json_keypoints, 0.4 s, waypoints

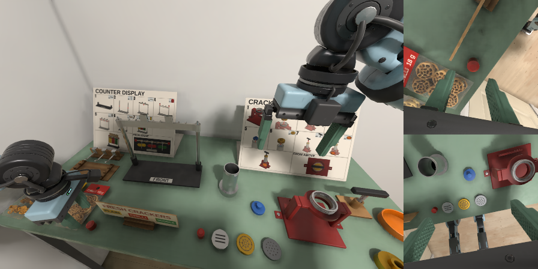R 471 -131 294, 0 0 -100, 0 -100 0, 110. L 348 383 74, 0 1 -100, -95 -30 -1, 45. Base. Camera 212 15 492, 80 13 -59, 17 -99 0
{"right": {"points": [471.3, -131.4, 414.5, 471.3, -66.3, 294.5, 471.3, -196.3, 294.5]}, "left": {"points": [347.6, 381.3, 194.2, 316.9, 372.9, 74.0, 379.0, 392.7, 74.4]}, "base": [0.0, 0.0, 0.000]}

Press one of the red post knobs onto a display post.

{"right": {"points": [471.2, -131.4, 414.4, 471.2, -66.4, 294.4, 471.2, -196.4, 294.4]}, "left": {"points": [346.5, 381.7, 189.4, 315.9, 373.2, 69.1, 378.1, 393.1, 69.6]}, "base": [0.0, 0.2, 0.000]}
